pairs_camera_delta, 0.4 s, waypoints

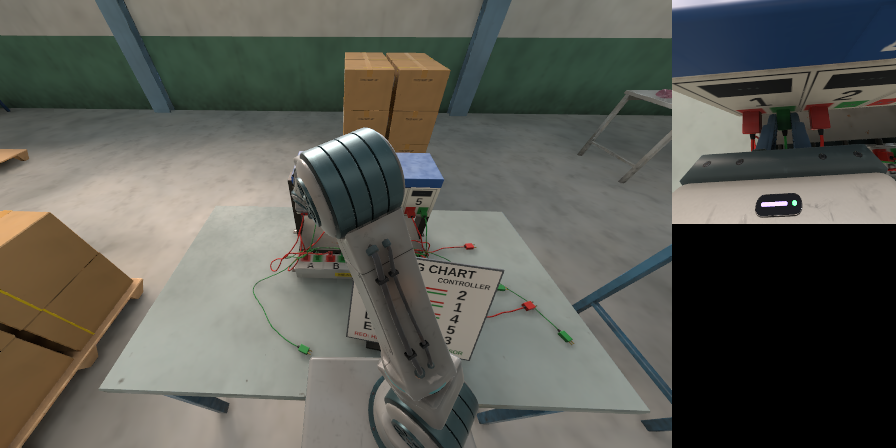R -68 -48 806, 2 15 99, 100 2 -2, 19. Base. Camera 766, 0 -71 -70

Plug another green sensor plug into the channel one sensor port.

position x=+0 y=+0 z=+0 rotation rx=+0.1 ry=+0.1 rz=+0.1 grip=+15
